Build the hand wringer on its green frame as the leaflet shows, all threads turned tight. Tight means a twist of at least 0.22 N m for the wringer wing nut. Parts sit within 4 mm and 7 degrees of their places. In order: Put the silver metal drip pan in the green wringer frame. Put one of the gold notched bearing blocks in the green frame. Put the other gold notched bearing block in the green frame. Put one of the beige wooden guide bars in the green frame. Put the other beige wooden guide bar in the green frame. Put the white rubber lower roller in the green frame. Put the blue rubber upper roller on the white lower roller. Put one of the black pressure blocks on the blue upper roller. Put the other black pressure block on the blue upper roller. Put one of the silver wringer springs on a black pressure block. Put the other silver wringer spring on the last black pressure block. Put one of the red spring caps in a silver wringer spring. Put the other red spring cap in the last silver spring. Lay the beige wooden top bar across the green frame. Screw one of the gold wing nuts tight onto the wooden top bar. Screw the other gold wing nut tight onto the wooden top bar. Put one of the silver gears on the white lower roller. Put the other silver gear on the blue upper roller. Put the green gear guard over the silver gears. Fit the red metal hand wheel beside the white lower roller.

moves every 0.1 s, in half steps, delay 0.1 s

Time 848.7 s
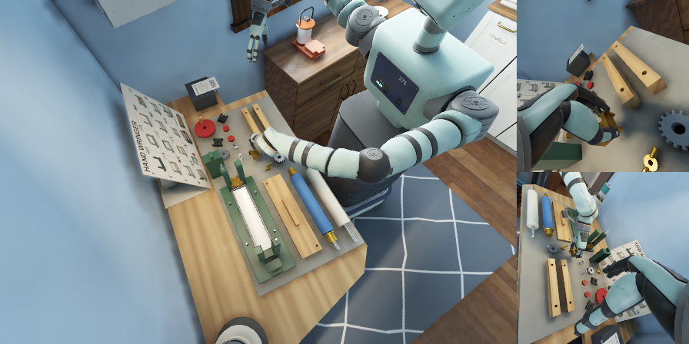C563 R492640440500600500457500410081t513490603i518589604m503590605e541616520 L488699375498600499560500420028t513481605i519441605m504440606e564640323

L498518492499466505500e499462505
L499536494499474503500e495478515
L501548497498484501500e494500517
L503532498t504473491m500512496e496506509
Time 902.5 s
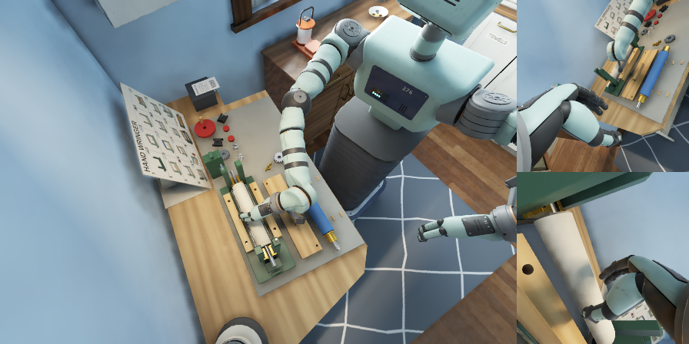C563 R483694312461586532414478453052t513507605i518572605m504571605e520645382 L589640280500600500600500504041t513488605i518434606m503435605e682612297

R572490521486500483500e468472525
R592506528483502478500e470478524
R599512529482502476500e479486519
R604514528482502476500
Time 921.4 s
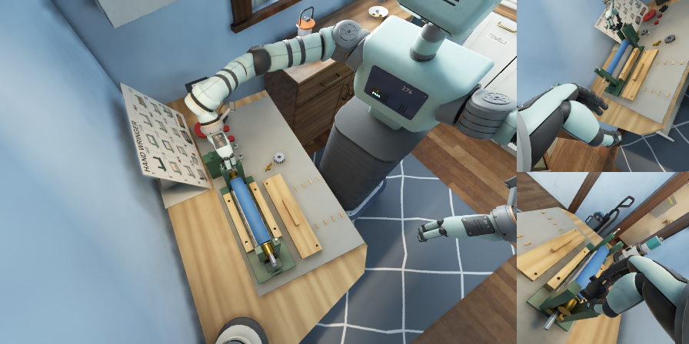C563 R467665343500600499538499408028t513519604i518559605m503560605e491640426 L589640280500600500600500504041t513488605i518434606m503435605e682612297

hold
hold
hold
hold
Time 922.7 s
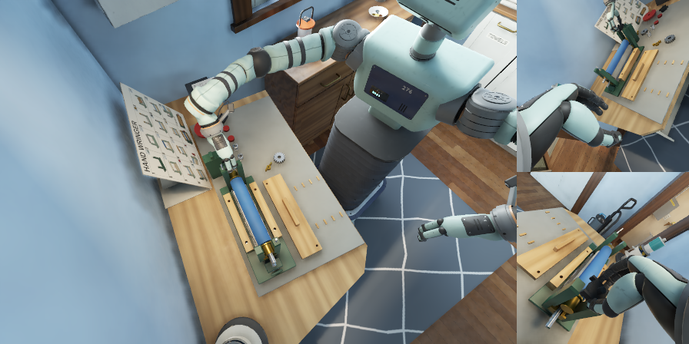C563 R467667344501600499542499409028t513519604i518559605m503560605e491642425 L589640280500600500600500504041t513488605i518434606m503435605e682612297

R500514504
R500514504
R502514503
R502514503
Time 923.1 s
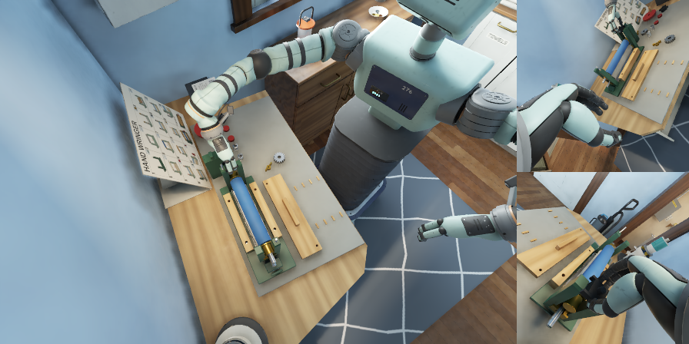C563 R467670344501600499543499410028t513519604i518559605m503560605e491643425 L589640280500600500600500504041t513488605i518434606m503435605e682612297

hold
R501504502
hold
hold
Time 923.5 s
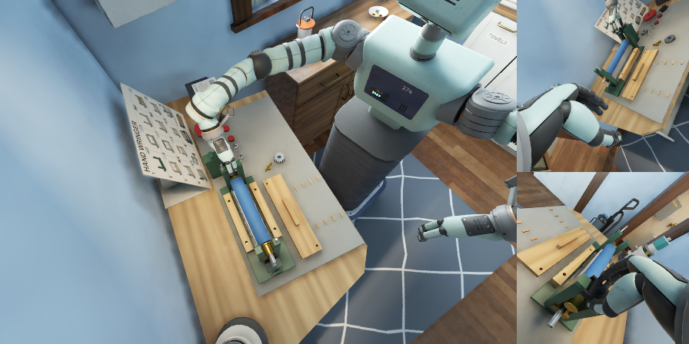C563 R467671344501600499543499410028t513519604i518559605m503560605e491644425 L589640280500600500600500504041t513488605i518434606m503435605e682612297

R502524503
R502546503
R502544503
R501534502
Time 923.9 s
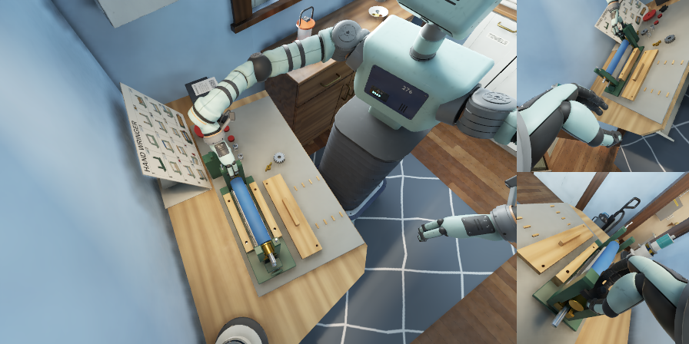C563 R467678344501600499543499410028t513519604i518559605m503560605e491647425 L589640280500600500600500504041t513488605i518434606m503435605e682612297

R501526502
R502520503
R502512503
hold
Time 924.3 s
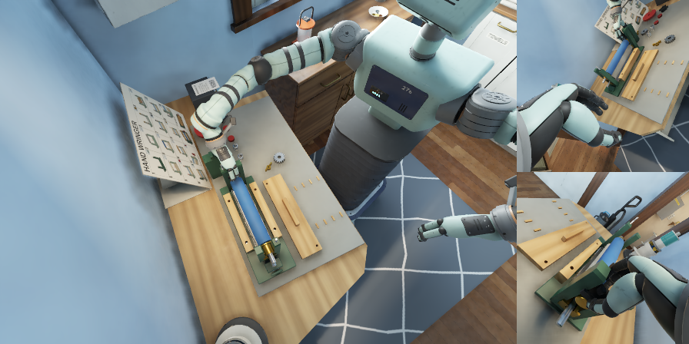C563 R467682344501600499543499410028t513519604i518559605m503560605e492650426 L589640280500600500600500504041t513488605i518434606m503435605e682612297

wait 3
Rt501518495i499488497m501494498
Rt500503500i500498500m500499500
Rt500499500i500501500m500501500
Rt500499500i500502500m500501500
Rt500499500i500502500m500502500
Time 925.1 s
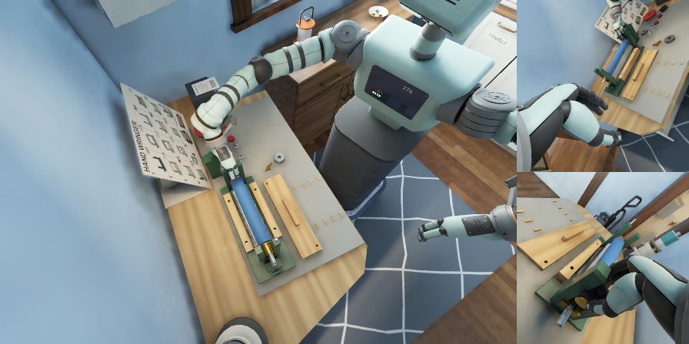C563 R467683344500600499543499410031t513517605i518561605m503561605e492650426 L589640280500600500600500504041t513488605i518434606m503435605e682612297

Rt500498500i500502500m500503500
Rt500494500i500506500m500506500
Rt500495500i500507500m500505500
Rt500497500i500507500m500502500
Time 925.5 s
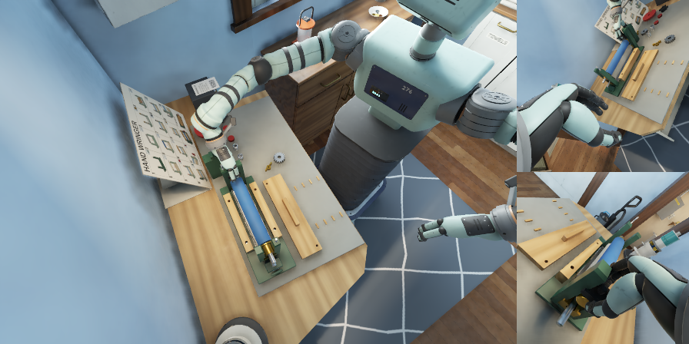C563 R467683344501600499543499410038t513514605i518564605m503565605e492650426 L589640280500600500600500504041t513488605i518434606m503435605e682612297

Ri500505500
R503492501
R503470501
R502452503t500499500i500499500m500501500
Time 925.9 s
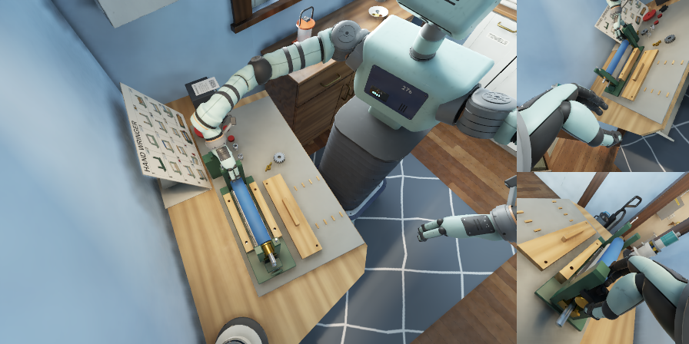C563 R467681344501600499543499410043t513512605i518570605m503566605e492650426 L589640280500600500600500504041t513488605i518434606m503435605e682612297

R501444506500502500500i500498500
R500436512500508500500i500497500
R496424525500518500500
R495418535500526500500
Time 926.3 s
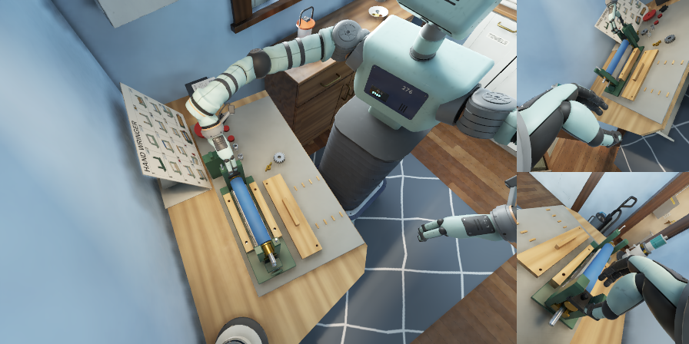C563 R466667345500600499538499408043t513512605i518568605m503567605e491644427 L589640280500600500600500504041t513488605i518434606m503435605e682612297

R492424542500532500500
R491438544500534500500
R492452546500536500500
R492462546499536498500
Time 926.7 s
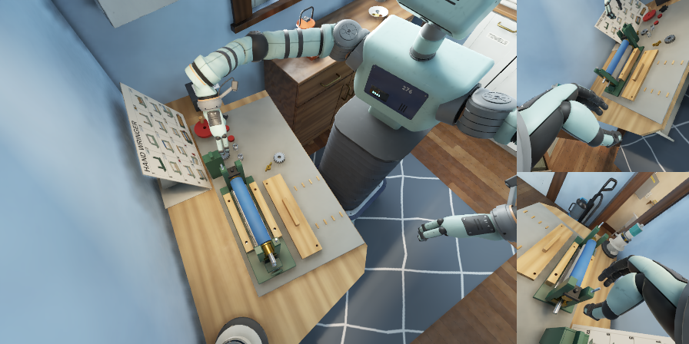C563 R464651354500600499514499401043t513512605i518567605m503567605e489635437 L589640280500600500600500504041t513488605i518434606m503435605e682612298

R491474544499534498500e502468545
R491482544500536500500
R492486546500536500500
R492492546500536500500
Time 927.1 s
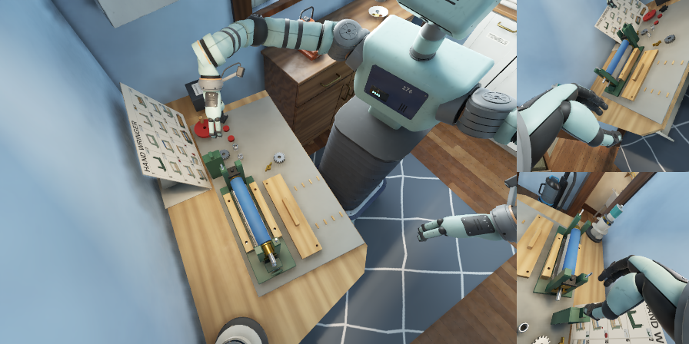C563 R462645364499600499486499401043t513512605i518567605m503567605e490629450 L589640280500600500600500504041t513488605i518434606m503435605e682612297

R491498544500536500500
R491500544502534499500
R491504544502534499500
R493508543500536500500
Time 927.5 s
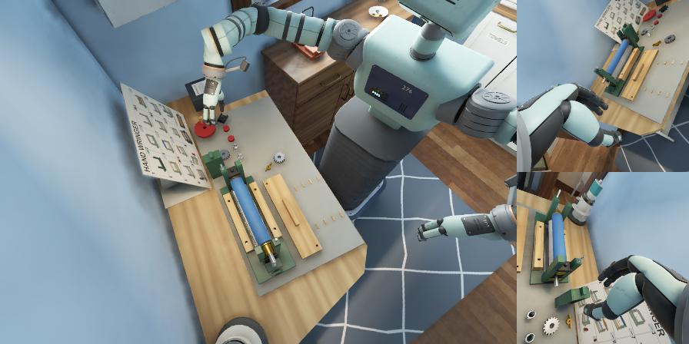C563 R459644374500600500459500409043t513512605i518567605m503567605e492626460 L589640280500600500600500504041t513488605i518434606m503435605e682612297

R493510543500536500500
R492514546500536500500
R491518544500534500500
R491522544500534500500
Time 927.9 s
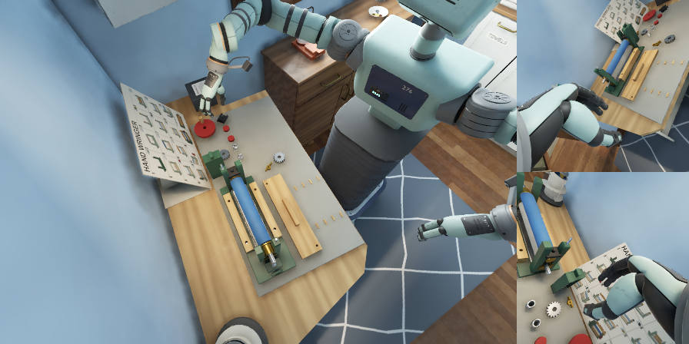C563 R457647383499600499436499424043t513512605i518567605m503567605e495623469 L589640280500600500600500504041t513488605i518434606m503435605e682612297

R491528544500536500500
R493532543502536499500
R493536543502536499500
R491540544500536500500
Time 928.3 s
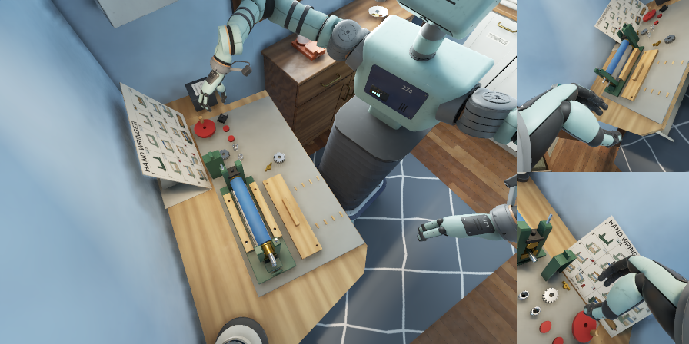C563 R455653393499600500417500444043t513512605i518567605m503567605e498622476 L589640280500600500600500504041t513488605i518434606m503435605e682612297

R491544544500536500500
R491550544500536500500
R491554544500534500500
R491558544500534500500
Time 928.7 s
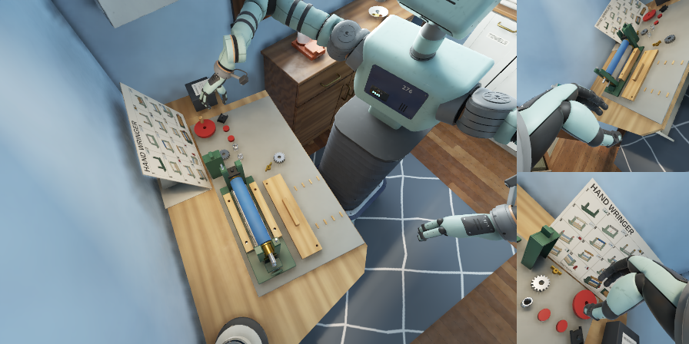C563 R452663403499600500405499469043t513512605i518567605m503567605e500622480 L589640280500600500600500504041t513488605i518434606m503435605e682612297

R493562543500536500500
R493564543502536499500
R491562544502536499500
R491564544500536500500
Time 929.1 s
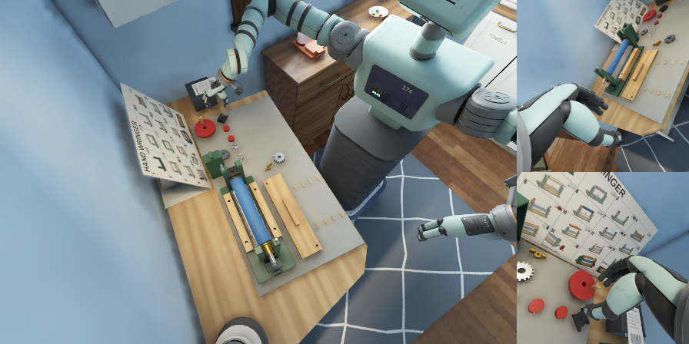C563 R450677412500600500400500497043t513512605i518567605m503567605e501624483 L589640280500600500600500504041t513488605i518434606m503435605e682612297

R491564544501536502500
R491564544501536502500
R493568543500536500500
R494570538500530500500
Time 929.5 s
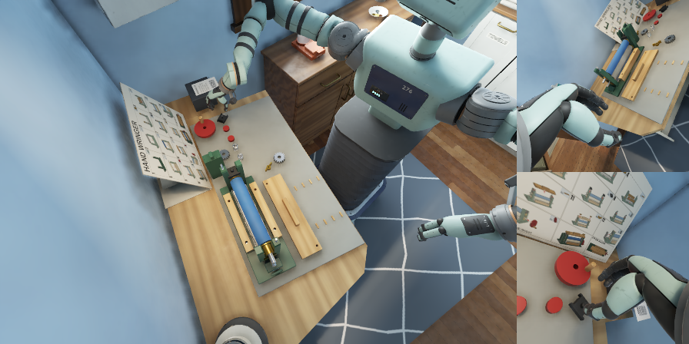C563 R447691422500600500403500525043t513512605i518567605m503567605e500627482 L589640280500600500600500504041t513488605i518434606m503435605e682612297

R494566526501522502500
R497550515500512500500
R500526509500506500500
hold
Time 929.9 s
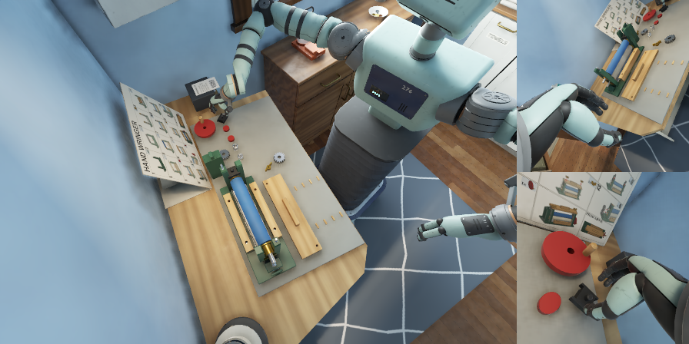C563 R446703427500600500408500538043t513512605i518567605m503567605e499633481 L589640280500600500600500504041t513488605i518434606m503435605e682612297

hold
hold
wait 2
R501500497
hold
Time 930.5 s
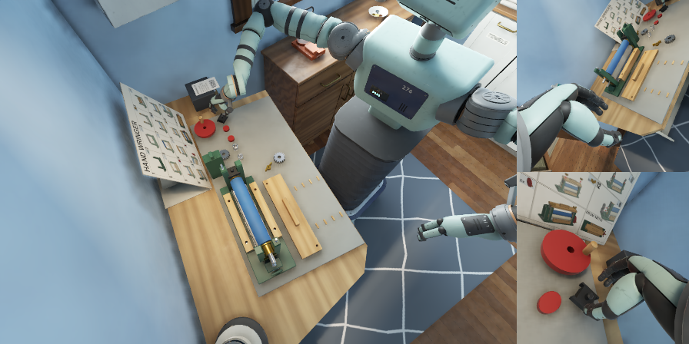C563 R446704427500600500408500539043t513512605i518567605m503567605e499633481 L589640280500600500600500504041t513488605i518434606m503435605e682612297

hold
R504522500
R504540500500498500500e493506488
R503538501e493504488
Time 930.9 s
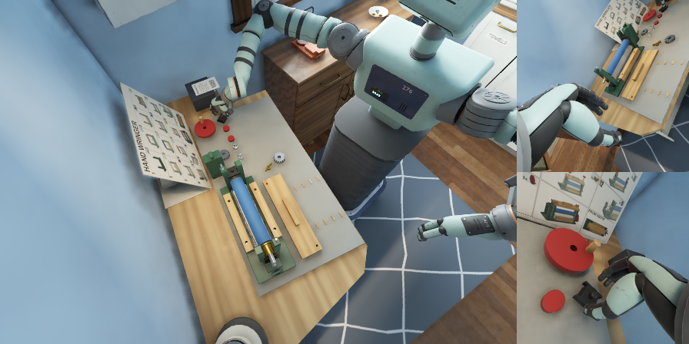C563 R446707427500600501408500539043t513512605i518567605m503567605e498634480 L589640280500600500600500504041t513488605i518434606m503435605e682612297

R503528501e496506493
R503516501e498506497
hold
hold
